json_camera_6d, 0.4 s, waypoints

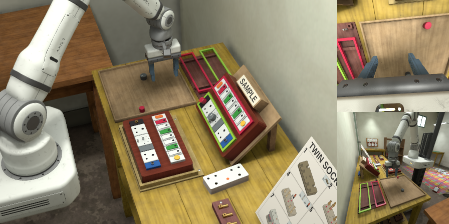R -14 -126 1889, 5 76 65, -96 22 -18, 69. Base. Camera 1225, -6 -76 -65
{"arm": {"position": [-0.014, -0.126, 1.889], "rotation": [0.283, 0.611, -0.739, -0.958, 0.222, -0.184], "gripper": 0.069}, "base": [0.000, 0.000, 0.000]}

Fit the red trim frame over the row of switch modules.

{"arm": {"position": [0.071, -0.178, 1.958], "rotation": [0.283, 0.615, -0.736, -0.957, 0.226, -0.180], "gripper": 0.069}, "base": [0.000, 0.000, 0.000]}
